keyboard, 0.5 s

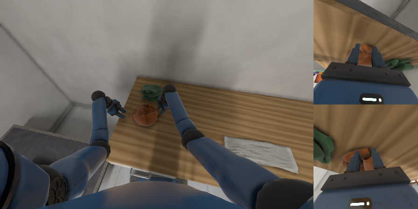R 28 776 504, -21 98 2, 46 12 -88, 35. L -238 773 469, 45 89 2, -2 -2 100, 36. Base. Head 3 54. Camera 1630, 0 81 58, 100 0 0

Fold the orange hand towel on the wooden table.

R> a11 f31 w1 i1 q5 l2
